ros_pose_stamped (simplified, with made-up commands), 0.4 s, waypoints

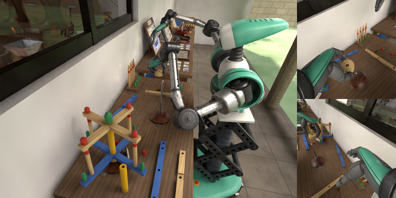R 499 -257 418, -20 36 -91, 79 61 7, 96, tips 15 -12 123, 21 106 124, 4 106 125, -13 107 122, -28 104 102. L 444 75 349, -15 -34 -93, -95 31 4, 41, tips 15 -19 124, 24 -75 125, 6 -76 125, -10 -43 56, -22 -42 51. Base. Camera 317 978 774, 17 -81 -56, -98 -22 2
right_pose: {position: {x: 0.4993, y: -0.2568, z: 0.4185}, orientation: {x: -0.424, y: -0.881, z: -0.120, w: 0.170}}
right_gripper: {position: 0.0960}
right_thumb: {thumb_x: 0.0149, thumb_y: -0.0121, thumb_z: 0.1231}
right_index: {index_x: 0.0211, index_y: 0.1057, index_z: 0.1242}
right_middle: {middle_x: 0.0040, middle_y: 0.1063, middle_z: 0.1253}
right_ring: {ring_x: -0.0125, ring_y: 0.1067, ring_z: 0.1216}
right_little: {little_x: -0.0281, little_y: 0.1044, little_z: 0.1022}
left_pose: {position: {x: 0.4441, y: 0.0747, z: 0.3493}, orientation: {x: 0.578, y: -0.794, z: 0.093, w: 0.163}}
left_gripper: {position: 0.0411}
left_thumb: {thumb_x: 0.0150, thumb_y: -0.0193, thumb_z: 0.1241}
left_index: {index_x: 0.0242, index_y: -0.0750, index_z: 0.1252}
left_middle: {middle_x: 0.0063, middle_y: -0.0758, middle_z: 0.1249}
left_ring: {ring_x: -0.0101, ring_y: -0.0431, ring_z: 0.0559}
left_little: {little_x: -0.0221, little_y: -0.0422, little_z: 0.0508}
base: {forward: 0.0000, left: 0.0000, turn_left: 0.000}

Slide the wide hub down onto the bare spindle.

right_pose: {position: {x: 0.4993, y: -0.2565, z: 0.4184}, orientation: {x: -0.424, y: -0.881, z: -0.120, w: 0.170}}
left_pose: {position: {x: 0.4209, y: 0.0594, z: 0.3257}, orientation: {x: 0.489, y: -0.844, z: 0.110, w: 0.191}}
left_gripper: {position: 0.0264}
left_thumb: {thumb_x: 0.0171, thumb_y: -0.0400, thumb_z: 0.1199}
left_index: {index_x: 0.0228, index_y: -0.0639, index_z: 0.1233}
left_middle: {middle_x: 0.0061, middle_y: -0.0652, middle_z: 0.1220}
left_ring: {ring_x: -0.0102, ring_y: -0.0433, ring_z: 0.0558}
left_little: {little_x: -0.0217, little_y: -0.0422, little_z: 0.0507}
base: {forward: -0.0005, left: -0.0001, turn_left: 0.000}
